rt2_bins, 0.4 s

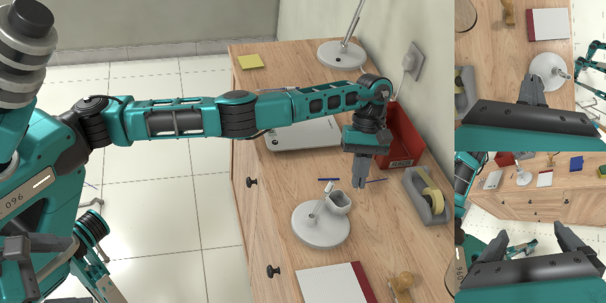R 317 -50 291, 22 72 -66, 89 -42 -16, 94. L 533 535 128, 22 -37 -90, -85 -53 1, 3. Camera 722 -206 910, -43 57 -70, 79 61 1

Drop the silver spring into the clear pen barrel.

0 128 128 128 128 128 128 0 118 114 152 158 161 95 254
